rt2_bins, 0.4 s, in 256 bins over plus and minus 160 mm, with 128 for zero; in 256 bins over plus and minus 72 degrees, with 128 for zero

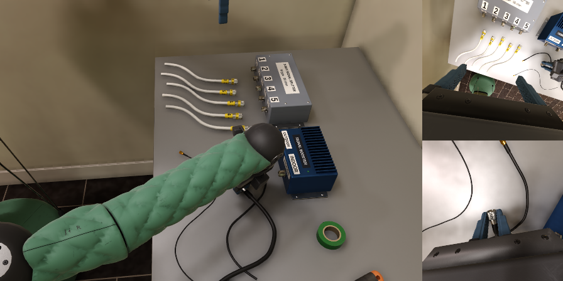R 872 -357 866, -9 21 -97, 91 41 0, 19. L 888 -14 1169, 0 0 -100, 0 -100 0, 110. Camera 673 -860 1637, 15 65 -75, 97 -23 0

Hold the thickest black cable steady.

0 127 126 157 128 128 128 255 128 128 128 128 128 128 0
